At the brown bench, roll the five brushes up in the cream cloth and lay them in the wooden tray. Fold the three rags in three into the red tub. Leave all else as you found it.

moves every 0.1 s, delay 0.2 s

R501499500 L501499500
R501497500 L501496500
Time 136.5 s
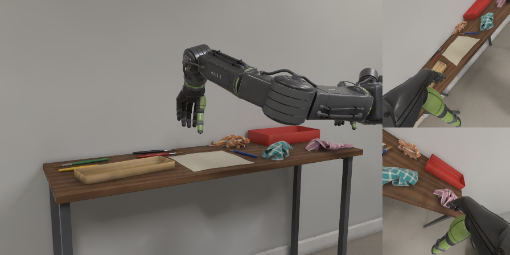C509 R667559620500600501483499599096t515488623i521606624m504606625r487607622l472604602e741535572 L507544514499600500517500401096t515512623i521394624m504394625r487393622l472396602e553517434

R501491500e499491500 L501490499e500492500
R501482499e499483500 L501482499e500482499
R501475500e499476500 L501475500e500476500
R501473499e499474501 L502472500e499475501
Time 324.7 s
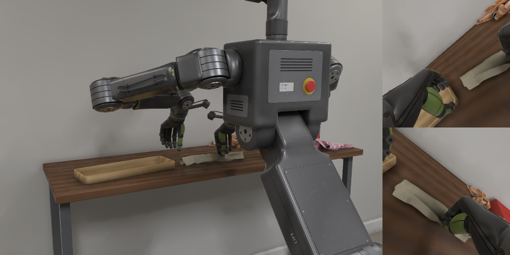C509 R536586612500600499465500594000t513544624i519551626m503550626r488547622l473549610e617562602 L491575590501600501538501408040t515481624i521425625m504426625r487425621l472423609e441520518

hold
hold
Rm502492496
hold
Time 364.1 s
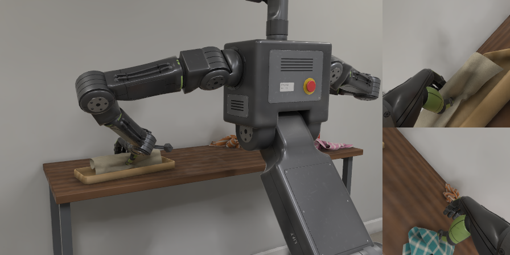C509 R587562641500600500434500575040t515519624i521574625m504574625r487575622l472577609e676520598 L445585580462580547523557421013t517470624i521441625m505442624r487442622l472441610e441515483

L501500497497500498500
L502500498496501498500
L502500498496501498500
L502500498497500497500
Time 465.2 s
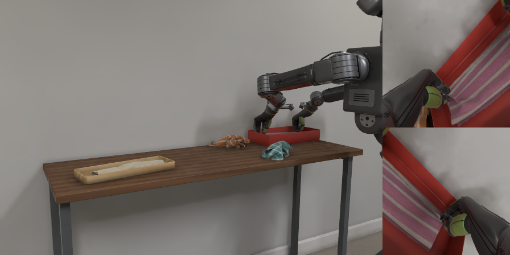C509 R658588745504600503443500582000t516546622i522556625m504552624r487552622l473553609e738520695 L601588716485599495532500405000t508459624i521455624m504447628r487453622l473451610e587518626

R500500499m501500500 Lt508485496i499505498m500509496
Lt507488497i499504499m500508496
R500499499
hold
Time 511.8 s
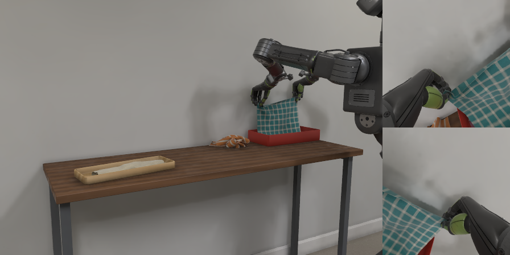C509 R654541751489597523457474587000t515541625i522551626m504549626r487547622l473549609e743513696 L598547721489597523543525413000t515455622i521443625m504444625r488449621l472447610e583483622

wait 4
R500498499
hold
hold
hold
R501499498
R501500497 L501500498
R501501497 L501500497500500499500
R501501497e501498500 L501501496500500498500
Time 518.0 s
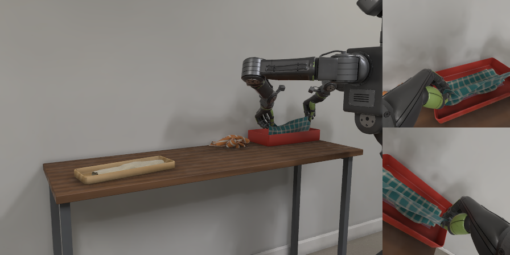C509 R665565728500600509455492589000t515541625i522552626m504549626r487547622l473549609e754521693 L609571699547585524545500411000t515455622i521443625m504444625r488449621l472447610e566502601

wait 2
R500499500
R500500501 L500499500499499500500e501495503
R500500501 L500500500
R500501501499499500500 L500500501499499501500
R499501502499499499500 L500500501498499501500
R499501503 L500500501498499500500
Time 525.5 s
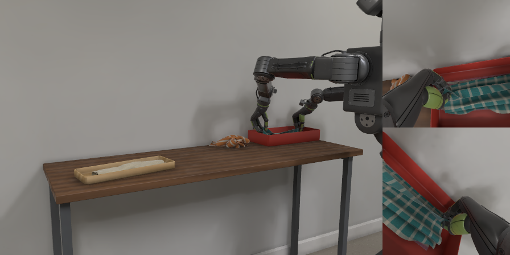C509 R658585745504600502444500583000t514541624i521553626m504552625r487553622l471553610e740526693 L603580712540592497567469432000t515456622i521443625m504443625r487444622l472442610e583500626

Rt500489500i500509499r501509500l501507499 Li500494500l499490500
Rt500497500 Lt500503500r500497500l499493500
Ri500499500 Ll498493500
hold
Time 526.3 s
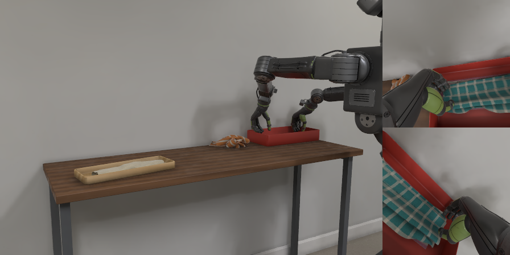C509 R658585745504600502444500583030t515524624i521569625m504569625r488570622l472572609e740526693 L603579712539592497567469432029t515476625i521430625m504431626r487430622l474427609e584500626

Ll496497500
hold
hold
Ll497498500
hold
Ll497499500
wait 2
Rt500505500i500495500m500495500r500494500l500495500 Lt500494500i500504500m500505500r500506500l499506501
R500498498501500500500 L500501497500501500500l500507501
Rt500505500i500494500m500495500r500494500l500495500 L501500497500501501500i500504500m500506500r500506500l500506500
R500497498t500504500i500495500m500495500r500496500l500495500 L501498499500501501500t500496500i500504500m500505500r500504500l500505500
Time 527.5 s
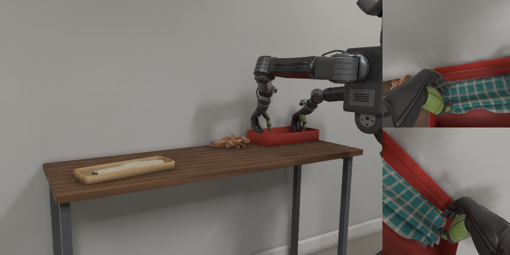C509 R658585745504600503444500583026t515526624i521567626m504567625r488567622l472569609e740526693 L603579712539592497567469432025t515473625i521432625m504433626r487433622l473430609e584500626

Rt500504500 L501497500501502501500i500504500m500503500
R501496498500500501500t500502499i500498499m500499500 L502497499501502502500t499500500i500502500m500501500
R501496498t501510497i499494498m500498499 L502496499501502502500t500494498i500502499m500502499
R500496497501499501500t500503499i500498499 L502496499501502503500t500499500i500502500m500500499
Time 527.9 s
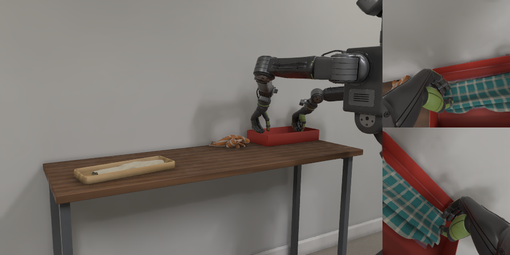C509 R658584744504600503444500583015t515532624i521561626m504561625r488562622l472563609e741526693 L604579712538593497565471430015t516468625i521437625m504439626r487438622l473436609e584500626

R499496497t501509498i500495499m500497499 L502496499501503503500
R500496497501500501500t501513496i500493498m500496499 L503496499501503503500
R500495498t501514495i499492498 L502496499501503503500m500500501
R500495498500500501500t499491503i500506502m500502501 L503496499501504503500e503496503
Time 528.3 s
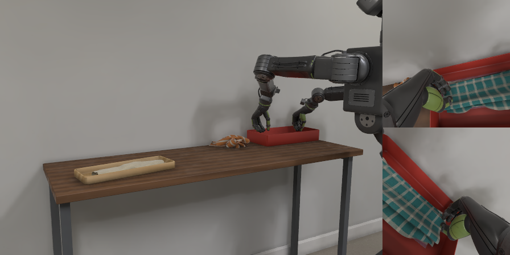C509 R658583744503600504443498582004t516539622i521557624m504559624r488561622l472563609e742526693 L604578712534594496564474428012t515467624i521439625m504439625r488438622l473436609e584498626

R500494497501500502500 L503496499501504503500e503494502
R500495497 L503496499501504504500
R500496497 L502496499501503504500
R500496497500500501500 L502497498501503503500
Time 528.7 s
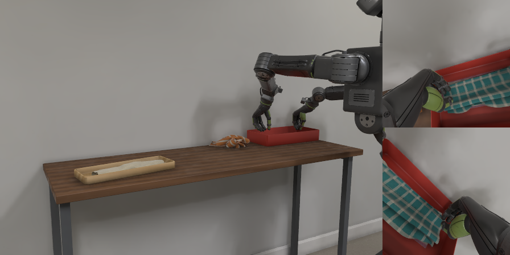C509 R657581743500600505443496582009t515535624i521560625m504560625r488561622l472563609e743526693 L605577712529596496561478424013t515467625i521439625m504439626r488438622l473436609e585496627

R500496497 L502498499502504503500
R500498497501500501500 L502498499502504503500
R499499497 L503499499502503504500
R499499497501500501500 L503500499502503504500
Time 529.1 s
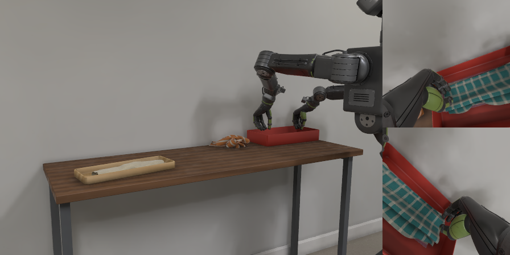C509 R657580742499600506443495582013t515533624i521561626m504560625r488561622l472563609e744526693 L606577712524597497558483420013t515467625i521439625m504439626r488438622l473436609e585495627

R498499497 L503501499502503503500
R499499497501500501500 L502501499502503503500
R499499496 L502501499502504503500
R499500497501500501500 L502500499502504503500
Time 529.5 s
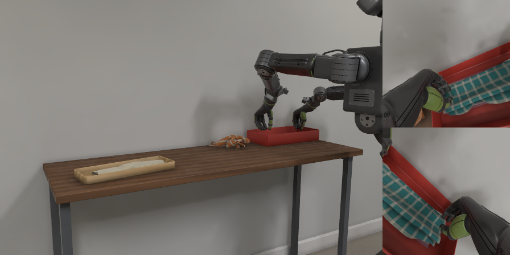C509 R657580741498600507443493582013t515533624i521561626m504560625r488561622l472563609e745526693 L607577712519598498555488417013t515467625i521439625m504439626r488438622l473436609e585494627

R499500497 L502500498502503503500
R499500496501500501500 L502501499502503503500
L502501499503503504500
R499500497501499501500 L502501499503503504500
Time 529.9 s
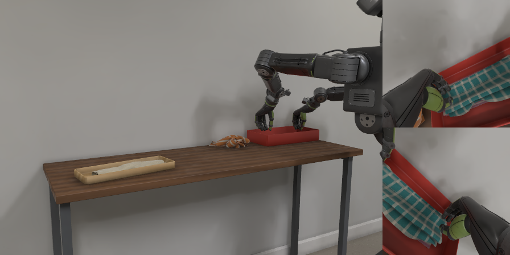C509 R656580741497600508443491582013t515533624i521561626m504560625r488561622l472563609e745527692 L607578712514599500551493414013t515467625i521439625m504439626r488438622l473436609e585494627

R499499497 L502501499502503503500
R499500497501500501500 L502501498502503503500
R499500497 L502501498502503503500
R499499496 L502501499502503503500
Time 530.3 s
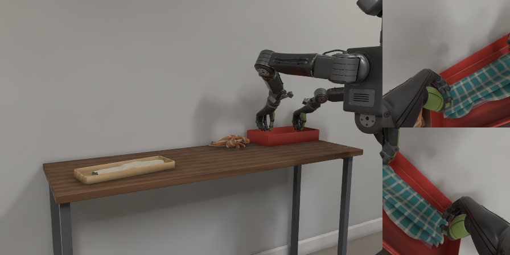C509 R656581740495599509443490581013t515533624i521561626m504560625r488561622l472563609e746528692 L608579712509600503547498411013t515467625i521439625m504439626r488438622l473436609e585494627

R499499496501500501500 L503501499502504503500
R499500497 L503501499502504503500
R499500497 L502501499502503504500
R499500497501500501500 L502501499502503504500
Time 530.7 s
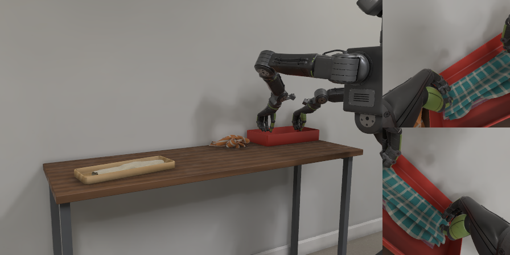C509 R655581739494599511443488581013t515533624i521561626m504560625r488561622l472563609e746528692 L609580712505600506542503409013t515467625i521439625m504439626r488438622l473436609e585495627

R499501497 L502502499502503503500
R500502497 L501504499502503503500
R499503497 L501505498502503502500
R499504498 L502506498502502502500
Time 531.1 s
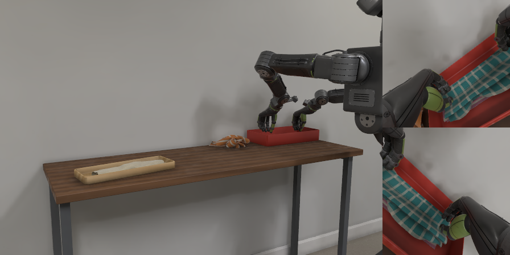C509 R655582738493599511443487581013t515533624i521561626m504560625r488561622l472563609e746529691 L609581712500600508537508408013t515467625i521439625m504439626r488438622l473436609e585496627

R500505499 L501507499502502502500
R500506499501500501500 L501508500
R500506499 L500508499501501501500
R500506498500500500500 L501507499501501501500
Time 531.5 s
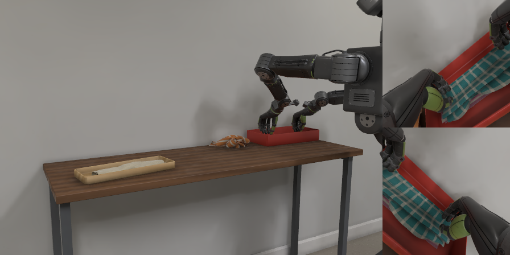C509 R654584738493599512443487581013t515533624i521561626m504560625r488561622l472563609e746531691 L610584712497599511533511406013t515467625i521439625m504439626r488438622l473436609e585499627

R500504499 L500506499501501501500e500511500
R500503499 L500505499e499512499
R500502499 L499504498
R500502499 L500501499501500501500
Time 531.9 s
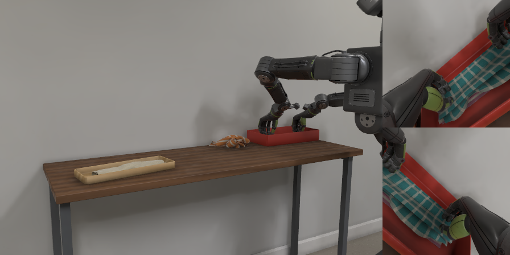C509 R654587738493599512443486581013t515533624i521561626m504560625r488561622l472563609e745532690 L610588712496599512532513406013t515467625i521439625m504439626r488438622l473436609e585503627

hold
hold
L500499499
hold
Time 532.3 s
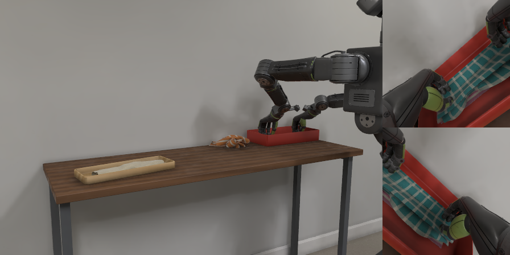C509 R654588738493599512443486581013t515533624i521561626m504560625r488561622l472563609e745533690 L610589712496599513532513406013t515467625i521439625m504439626r488438622l473436609e585504627

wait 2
R500498500t500488500i500511500m500512500r500509500l500510500 L499499500t500511500i500489500m500488500r500490500l500491500
R499498501t500481500i500519500m500515500r500516500l500516501 L499498501t500519500i500481500m500483500r500485500l500486500
R498498502m500515500l500515500 L499498502m500483500l500487500
R498498502m500510501r500511500l500511499 L499498502500500499500r500490500l500489499
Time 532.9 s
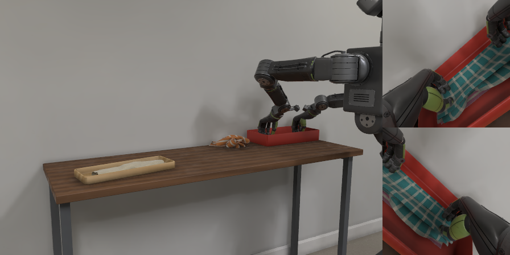C509 R654588738493599512443486581031t515524625i521570626m504570625r488569622l472572610e745532690 L610589713495599513532513406031t515476625i521430625m504430626r487430622l473429610e585504627

R498498502l500505499 L499499502
R498498501499500500500m500503500 L499499502l500496500
R498498501 L499498502
R498498502 L499498502
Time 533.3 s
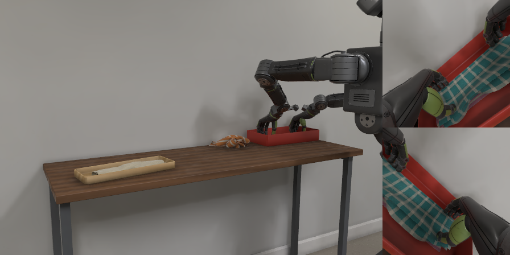C509 R653588739493599511443487581050t515514624i521580626m504579626r487580622l472582609e744532690 L609589714496599512532513406050t515486625i521420625m504420626r487420622l473418609e586504628

R498498502 L500498502500501500500
R499498502 L500499502
R499499502 L499499502499500500500
R499499501500501500500 L499499502
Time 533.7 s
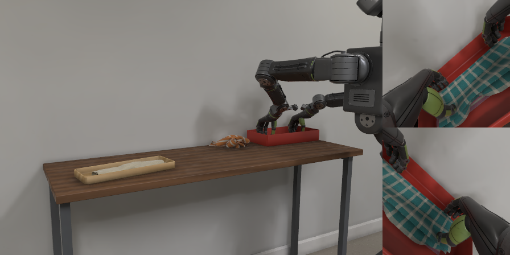C509 R652588740493599511443487581051t515514624i521580626m504580625r487580622l472582609e743532691 L609588716496599512531513406051t515486625i521420625m504420626r487420622l473417609e586504628

R498498501 L499498502
R498498502 L499498501
hold
hold
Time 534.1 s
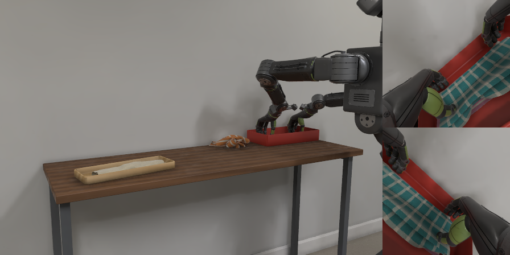C509 R652587742493599511444487582051t515514624i521580626m504580625r487580622l472582609e741532691 L608588717496599511531512406051t515486625i521420625m504420626r487420622l473417609e587504629

L500499499
hold
L500499499
hold
Rt500506500i500495500m500495500r500495500l500495500 Lt500494500i500505500m500506500r500505500l500504500
R502499498502500501500 L499499497502500501500
R503498498504500502500i500495500m500495500r500494499l500495500e506500499 L498498496505500503500i500505500m500506500r500506500l500504500
R505498498507500504500t500501500i500499500m500499500r500496499l500496500 L497498494507499505500t500499500i500501500m500501500l500505500
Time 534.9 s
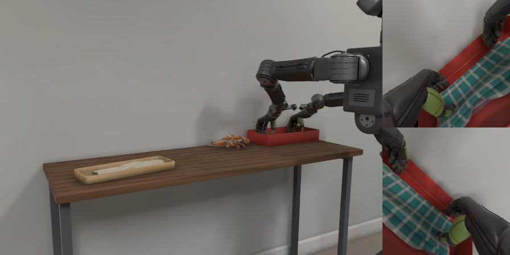C509 R652588742492599512444486582044t515518624i521576626m504576625r488576622l473578609e742532691 L608588717496599512531513406043t515482625i521424625m504425626r487424622l473420609e587504629

R506497498509500505500t500505499i500496499m500499499 L498498492509499507500t500494499i500503500m500502499
R507499497510501505500t500503500i500497500m500497500r500499500 L497499491510498507500t500497500m500502500
R506498498511501505500t500507499i500495499m500498500 L496498492510498507500t500492498i500504499m500504499
R506499497511501505500t500500501i500499500 L496498492510499508500t500501500i500501500m501500500
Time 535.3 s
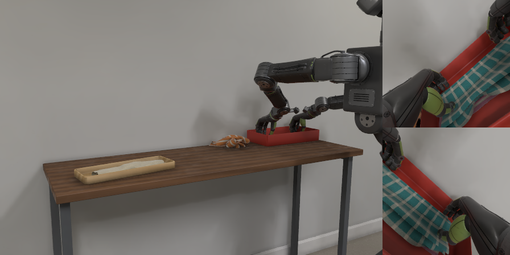C509 R654587742486596524446473580036t515522624i521572625m504574625r488573621l473575609e747535689 L607588715487596525531528409035t515478624i521427625m504427625r487427622l473425609e584508625

R506498498510500505500t500499500m500499500 L496498492510499508500m500499500e497510495
R506498497510500505500 L497499492510499507500e499510497
R506498497510501505500 L497499492510498507500
R505499498508501504500 L498499493508499506500
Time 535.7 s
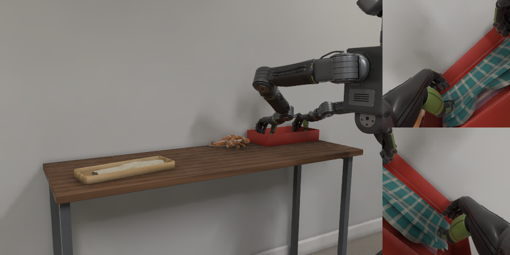C509 R656586741480590539449457574034t515522624i521571625m504572625r488573621l473575609e752540685 L605587712476589538528544415035t515478624i521428625m504428625r487427622l473425609e582512623

R503499499506500503500 L498498495505499504500
R502499499
L500499499501500500500
R500499499501500500500
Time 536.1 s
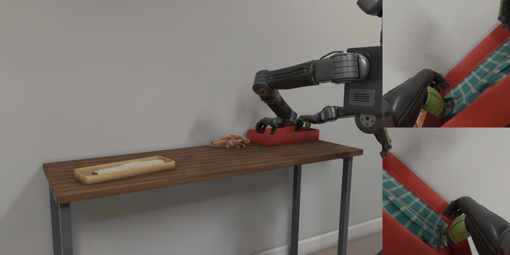C509 R658586741476585547452448570034t515522624i521571625m504572625r488573621l473575609e755544682 L604587710470584545527553419035t515478624i521428625m504428625r487427622l473425609e582515622

hold
L500499499
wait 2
R500499500
L499499499
hold
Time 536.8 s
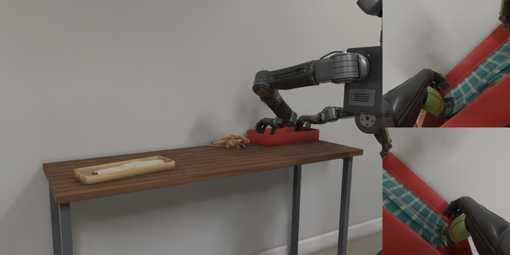C509 R658586741476585547452447570034t515522624i521571625m504572625r488573621l473575609e755544682 L604587711471584545527553419035t515478624i521428625m504428625r487427622l473425609e582516622

R500499499
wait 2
R500499501t500504500i500496500m500496500r500496500l500495500 L500499500t500496500i500505500m500505500r500506500l500504500
R499500502 L499499502500500501500
R498500503m500496500r500496500l500495500 L499500503t500496500i500505500m500505500r500506500l500504500
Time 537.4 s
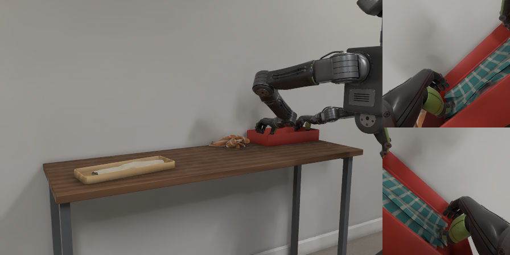C509 R658586742476585547452447570034t515522624i521571625m504572625r488573621l473575609e755544682 L603587711471584545527553419035t515478624i521428625m504428625r487427622l473425609e582516622

R498499503t500503500i500496500m500496500r500496500l500495500 L499500503t500496500i500505500m500505500r500506500l500505500
Rt500503500i500496500m500496500r500496500l500495500 Li500505500m500505500r500506500
R500499500500501500500t500503500i500496500m500496500r500496500l500495500 Lt500497500i500505500m500505500r500506500l500505500
Rt500503500i500496500m500495500r500496500l500495500 L500499499t500496500i500505500m500505500r500506499l500505500
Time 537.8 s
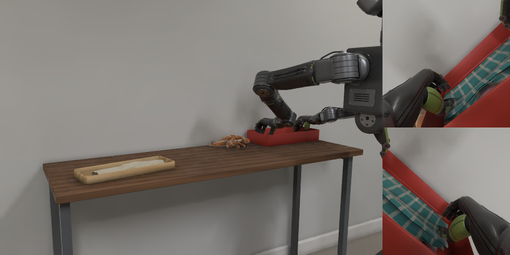C509 R657587743476585547452447570024t515526624i521566625m504566625r488567621l473568609e754544682 L603587712470584545526553419023t515473624i521435625m504435625r487435622l473431609e582516622

Rt500504500i500496500m500495500r500496500l500495500 Li500505500m500505500r500506500l500505500
Ri500496500m500495500r500496500l500495500 Lt499496500i500505500m500505500r500506500l500506500
Rt500504500i500496500m500495500r500496500l500495500 Lt499496500i500505500m500505500r500505500l500506500
Rt500504500i500496500m500495500r500496500l500495500 Lt500496500i500505500m500505500r500506500l500506500
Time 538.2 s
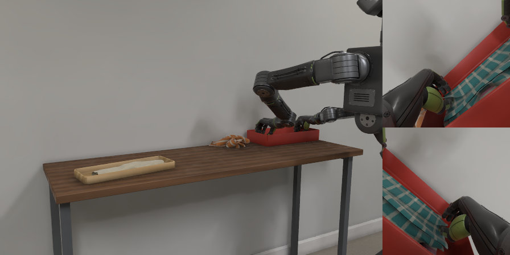C509 R657587743476585547452447570015t515530624i521561625m504560625r488562621l473561609e753544682 L603587712470584545526553419013t516469624i521441625m504441625r487443622l473437609e582516622

Rt499504500i500496500m500495500r500496500l500495500 Lt500496500i500506500m500505500r500506500l500506500
Rt499504500i500496500m500495500r500496500l500495500 Lt500495500i500506500m500505500r500506500l500506500
Rt500504500i500495500m500495500r500495500l500495500 Lt500495500i500506499m500505500l500506500
Rt500504500i500495500m500495500r500495500l500495500 Lt500495500i500505499m500506500l500505500
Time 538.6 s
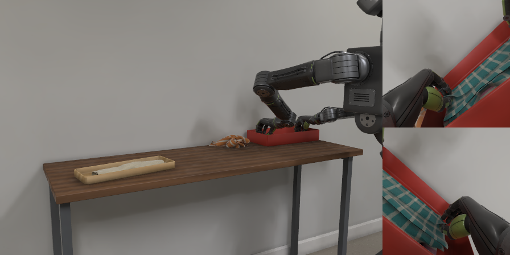C509 R657587743476585547452447570005t515535624i521556625m504554625r488557621l473555609e753544682 L603587712470584545526553419002t515465624i521447626m504447626r487450622l473445610e582516622

Rt500504500i500495500m500495500r500495500l500496500 Lt500494500
Rt500504500i500495499m500496500r500495500 Lt500493500
Rt500505500i500495499r500495500 Lt501492498i499504499m500503499
Rt500506500 Lt502485495i499508497m501505497
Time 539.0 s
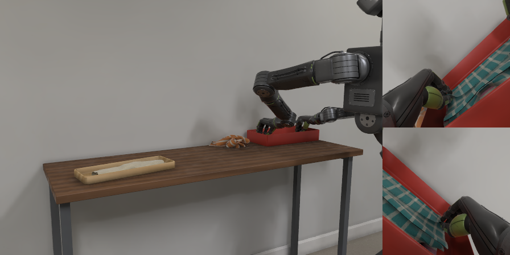C509 R657587743476585547452447570000t515539624i521551626m504548626r488551622l472550609e753544682 L603587712470584545526553419000t514463626i521451625m504451627r487453622l473450610e582516623

Rt500507500 Lt503479492i498511495m501507496
Rt500507499 Lt503478491i498512495
R500499500t501509496i499495498m501497498e499497503 L499498500
R499499501t502517494i498489496m501495497 L499497501499499500500i500512495
